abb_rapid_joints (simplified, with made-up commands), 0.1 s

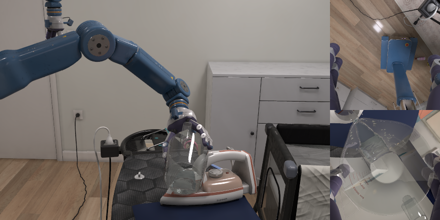R joints 117 21 65 -63 -86 80, 519 -563 1050, -49 -70 -52, 49 -72 50, 110, tips 0 -62 146, 12 66 147, -12 64 147. L joints 161 0 86 0 -74 90, 547 225 1241, 0 0 -100, 0 -100 0, 126, tips 0 75 145, 12 -74 147, -12 -74 147. Torso joints 783. Camera -176 -1224 1472, 65 70 -30, 73 -68 1
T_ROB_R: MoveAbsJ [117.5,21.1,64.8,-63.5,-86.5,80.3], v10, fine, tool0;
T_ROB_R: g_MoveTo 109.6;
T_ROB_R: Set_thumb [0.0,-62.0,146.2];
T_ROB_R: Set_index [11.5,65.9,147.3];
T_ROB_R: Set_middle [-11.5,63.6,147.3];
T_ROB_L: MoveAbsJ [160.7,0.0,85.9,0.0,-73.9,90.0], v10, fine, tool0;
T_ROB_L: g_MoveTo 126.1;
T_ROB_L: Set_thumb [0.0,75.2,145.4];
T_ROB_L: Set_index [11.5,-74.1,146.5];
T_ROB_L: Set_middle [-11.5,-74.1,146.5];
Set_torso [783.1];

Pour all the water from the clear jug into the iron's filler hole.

T_ROB_R: MoveAbsJ [116.9,20.6,64.3,-63.7,-87.2,80.1], v30, fine, tool0;
T_ROB_R: g_MoveTo 94.7;
T_ROB_R: Set_thumb [0.0,-34.7,147.9];
T_ROB_R: Set_index [11.5,46.9,150.4];
T_ROB_R: Set_middle [-11.5,37.3,150.0];
T_ROB_L: MoveAbsJ [160.7,0.1,85.9,0.0,-73.9,90.0], v10, fine, tool0;
